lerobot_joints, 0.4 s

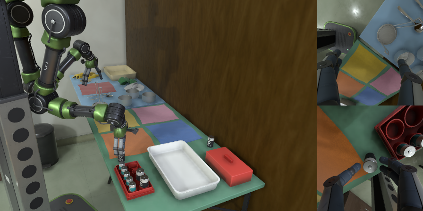R joints 64 -31 125 40 -99 85, 220 -348 860, 0 0 -100, -82 -57 0, 42, tips 0 -30 146, 12 29 146, -12 29 146. L joints -5 -2 131 -10 -90 -168, 462 203 1026, 0 0 -100, 98 17 0, 126, tips 0 75 145, 12 -74 147, -12 -74 147. Torso joints 698. Base. Camera -408 -1111 1523, 70 60 -40, 66 -75 3
{"right_j1.pos": 64.1, "right_j2.pos": -30.6, "right_j3.pos": 124.5, "right_j4.pos": 39.9, "right_j5.pos": -98.7, "right_j6.pos": 85.5, "right_grip.pos": 34, "right_thumb_x.pos": 0.0, "right_thumb_y.pos": -30.3, "right_thumb_z.pos": 145.7, "right_index_x.pos": 11.5, "right_index_y.pos": 29.1, "right_index_z.pos": 146.4, "right_middle_x.pos": -11.5, "right_middle_y.pos": 29.3, "right_middle_z.pos": 146.5, "left_j1.pos": -5.5, "left_j2.pos": -2.3, "left_j3.pos": 131.2, "left_j4.pos": -9.8, "left_j5.pos": -90.0, "left_j6.pos": -168.0, "left_grip.pos": 100, "left_thumb_x.pos": 0.0, "left_thumb_y.pos": 75.2, "left_thumb_z.pos": 145.4, "left_index_x.pos": 11.5, "left_index_y.pos": -74.1, "left_index_z.pos": 146.5, "left_middle_x.pos": -11.5, "left_middle_y.pos": -74.1, "left_middle_z.pos": 146.5, "t1.pos": 698.2, "forward.pos": 0.0, "left.pos": 0.0, "turn_left.pos": 0.0}

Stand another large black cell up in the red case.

{"right_j1.pos": 64.3, "right_j2.pos": -30.6, "right_j3.pos": 124.2, "right_j4.pos": 39.9, "right_j5.pos": -98.6, "right_j6.pos": 85.2, "right_grip.pos": 25, "right_thumb_x.pos": 0.0, "right_thumb_y.pos": -22.3, "right_thumb_z.pos": 145.7, "right_index_x.pos": 11.5, "right_index_y.pos": 21.6, "right_index_z.pos": 146.4, "right_middle_x.pos": -11.5, "right_middle_y.pos": 21.8, "right_middle_z.pos": 146.5, "left_j1.pos": -5.5, "left_j2.pos": -2.3, "left_j3.pos": 131.2, "left_j4.pos": -9.8, "left_j5.pos": -90.0, "left_j6.pos": -168.0, "left_grip.pos": 100, "left_thumb_x.pos": 0.0, "left_thumb_y.pos": 75.2, "left_thumb_z.pos": 145.4, "left_index_x.pos": 11.5, "left_index_y.pos": -74.1, "left_index_z.pos": 146.5, "left_middle_x.pos": -11.5, "left_middle_y.pos": -74.1, "left_middle_z.pos": 146.5, "t1.pos": 698.2, "forward.pos": 0.1, "left.pos": -0.2, "turn_left.pos": 0.0}
